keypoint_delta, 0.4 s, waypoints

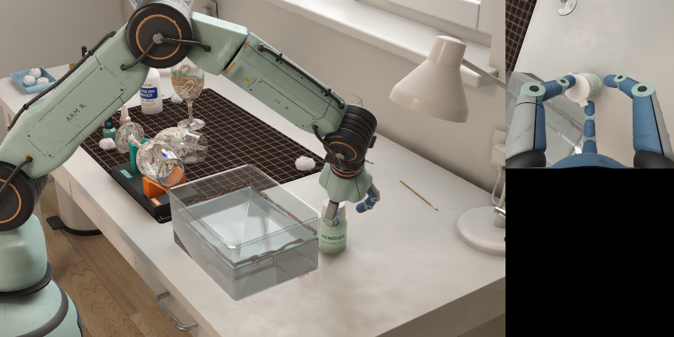R 149 778 1325, 2 86 52, 46 45 -77, 49, tips 0 -33 146, 28 16 147, -28 16 147. Base. Camera 878, -1 46 89, 100 3 0

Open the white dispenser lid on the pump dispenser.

R501496518497515485501508473t500500500i500501500m500500500 B500500500
